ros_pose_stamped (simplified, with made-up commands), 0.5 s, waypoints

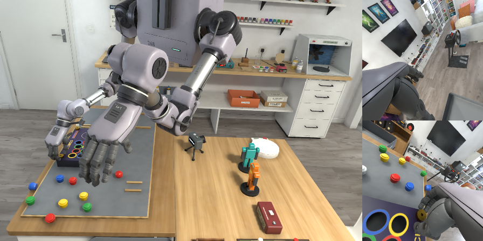R 366 -364 949, -1 -1 -100, 96 28 -1, 30, tips 15 25 124, 23 69 125, 5 70 125, -11 40 65, -27 38 58. L 589 256 1362, 0 0 -100, -100 0 0, 96, tips 15 12 123, 26 -105 124, 5 -106 125, -16 -106 122, -40 -102 103. Base. Camera 882 625 1723, -73 -48 -48, -58 81 7
right_pose: {position: {x: 0.3664, y: -0.3644, z: 0.9489}, orientation: {x: -0.601, y: -0.799, z: 0.008, w: 0.001}}
right_gripper: {position: 0.0298}
right_thumb: {thumb_x: 0.0148, thumb_y: 0.0247, thumb_z: 0.1242}
right_index: {index_x: 0.0225, index_y: 0.0695, index_z: 0.1250}
right_middle: {middle_x: 0.0050, middle_y: 0.0695, middle_z: 0.1252}
right_ring: {ring_x: -0.0113, ring_y: 0.0400, ring_z: 0.0649}
right_little: {little_x: -0.0271, little_y: 0.0376, little_z: 0.0583}
left_pose: {position: {x: 0.5891, y: 0.2557, z: 1.3622}, orientation: {x: 0.707, y: -0.707, z: 0.000, w: 0.000}}
left_gripper: {position: 0.0960}
left_thumb: {thumb_x: 0.0150, thumb_y: 0.0120, thumb_z: 0.1231}
left_index: {index_x: 0.0259, index_y: -0.1054, index_z: 0.1244}
left_middle: {middle_x: 0.0050, middle_y: -0.1062, middle_z: 0.1253}
left_ring: {ring_x: -0.0161, ring_y: -0.1063, ring_z: 0.1217}
left_little: {little_x: -0.0397, little_y: -0.1020, little_z: 0.1032}
base: {forward: 0.0000, left: 0.0000, turn_left: 0.000}

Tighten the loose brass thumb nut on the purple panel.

right_pose: {position: {x: 0.3682, y: -0.3646, z: 0.9509}, orientation: {x: -0.180, y: -0.984, z: 0.000, w: -0.002}}
right_gripper: {position: 0.0301}
right_thumb: {thumb_x: 0.0148, thumb_y: 0.0253, thumb_z: 0.1242}
right_index: {index_x: 0.0223, index_y: 0.0698, index_z: 0.1259}
right_middle: {middle_x: 0.0050, middle_y: 0.0697, middle_z: 0.1256}
right_ring: {ring_x: -0.0115, ring_y: 0.0399, ring_z: 0.0651}
right_little: {little_x: -0.0272, little_y: 0.0377, little_z: 0.0588}
left_pose: {position: {x: 0.5894, y: 0.2556, z: 1.3623}, orientation: {x: 0.707, y: -0.707, z: 0.000, w: 0.000}}
base: {forward: 0.0001, left: -0.0001, turn_left: 0.000}
